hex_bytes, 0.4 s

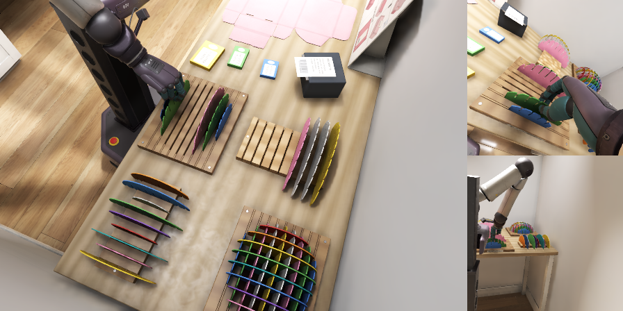R -146 671 517, 10 99 -2, 92 -10 -39, 0, tips 14 40 124, 24 54 126, 7 55 125, -10 43 56, -22 42 51. Base. Camera 754, 2 90 44, 100 -3 0

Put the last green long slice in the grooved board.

7FC8067F7800800800EC77FF7D48028038268018018188008027EA8287F77FD817800800800
